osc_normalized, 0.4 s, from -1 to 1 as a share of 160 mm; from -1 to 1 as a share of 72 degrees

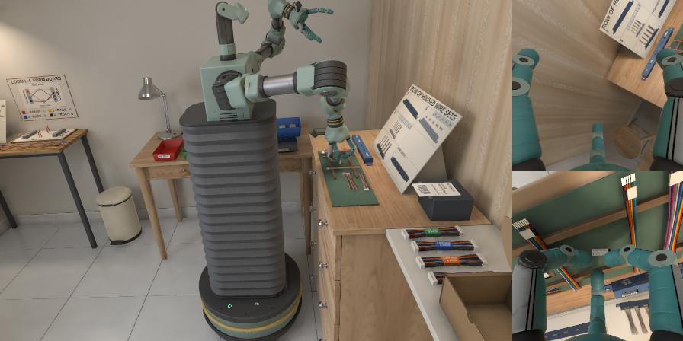R 445 -127 980, 14 7 -99, 73 66 15, 18, tips 0 -17 132, 15 8 133, -15 8 133. L 408 247 1430, 77 -40 -49, -56 -79 -25, 142, tips 0 82 147, 71 -41 147, -71 -41 147. Base. Camera 228 -1411 1588, -9 89 -45, 99 5 -9

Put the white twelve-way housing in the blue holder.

[0.019, 0.026, 0.023, 0.034, 0.069, -0.419, 0.76, 0.000, 0.000, 0.000, 0.000, 0.000, 0.000, 0.000, 0.000, 0.000, 0.000, 0.000, 0.000, 0.000, 0.000, 0.000, -1.00, 0.000, 0.000, 0.000, 0.000, 0.000, 0.000, 0.000, 0.000, 0.000, 0.000, 0.000, 0.000]
